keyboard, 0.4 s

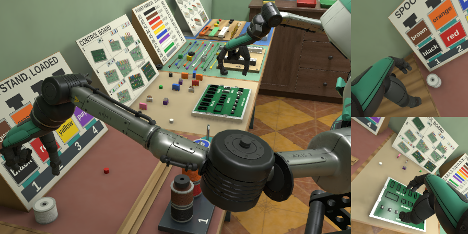R 200 464 1216, 0 100 0, -91 1 42, 61, tips 15 9 124, 23 85 125, 6 84 125, -10 40 66, -21 39 60. L -293 462 649, -1 100 -1, 97 0 -25, 72, tips 15 -3 125, 24 -91 125, 6 -90 125, -10 -40 66, -22 -39 60. Base. Camera 1436, 0 47 88, 100 0 0

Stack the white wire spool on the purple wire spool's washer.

R> x1 L> x1 B 11 5 -2.6
